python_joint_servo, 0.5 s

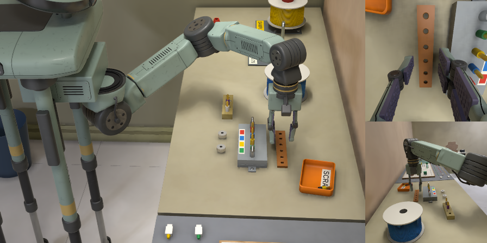R joints -40 112 77 91 67 102 35, 722 -89 773, 0 0 -100, -100 3 0, 39. Torso joints 369. Base. Camera 579 -1369 1719, -8 81 -58, 100 7 -4
arm.servo_j([-0.692, 1.958, 1.338, 1.588, 1.167, 1.781, 0.615])
arm.gripper.move(0.039)
torso.move(0.369)
base.move(0.000, 0.000, 0.000)

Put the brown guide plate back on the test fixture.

arm.servo_j([-0.701, 1.935, 1.356, 1.621, 1.188, 1.752, 0.604])
